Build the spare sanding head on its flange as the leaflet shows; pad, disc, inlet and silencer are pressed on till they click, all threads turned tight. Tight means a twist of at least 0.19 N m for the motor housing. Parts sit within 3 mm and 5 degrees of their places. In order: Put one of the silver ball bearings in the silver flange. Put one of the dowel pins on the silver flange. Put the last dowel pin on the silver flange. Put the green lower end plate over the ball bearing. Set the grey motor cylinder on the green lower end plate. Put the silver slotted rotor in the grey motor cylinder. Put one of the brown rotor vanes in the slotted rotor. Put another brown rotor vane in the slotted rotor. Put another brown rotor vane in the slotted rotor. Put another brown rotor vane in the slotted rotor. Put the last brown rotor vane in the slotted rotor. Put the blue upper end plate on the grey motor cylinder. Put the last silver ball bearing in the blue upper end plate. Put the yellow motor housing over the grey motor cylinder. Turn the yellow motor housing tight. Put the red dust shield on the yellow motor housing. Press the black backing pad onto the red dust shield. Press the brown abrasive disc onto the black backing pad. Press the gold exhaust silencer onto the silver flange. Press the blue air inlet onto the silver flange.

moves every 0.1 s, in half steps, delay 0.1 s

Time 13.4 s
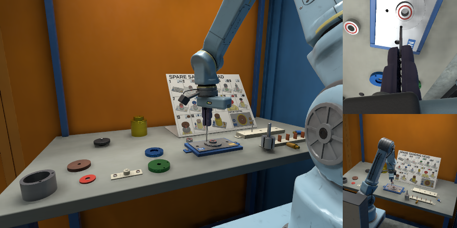C510 R529536391503600503569500428002e558425342

R499510498
R500510500
R500510500
R500510500
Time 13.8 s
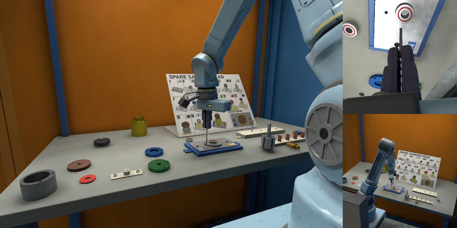C510 R529538391503600503569500428002e557426344

R500510500
R500510500499500498500
R500510500
R500508500
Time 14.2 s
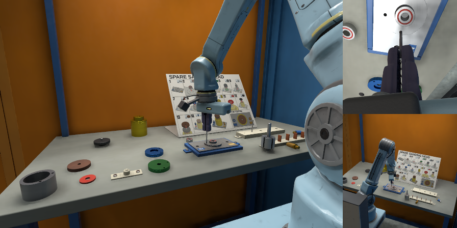C510 R529540391503600503569500428002e557427345

R500506500500500500510
R500504500500500500508
hold
hold
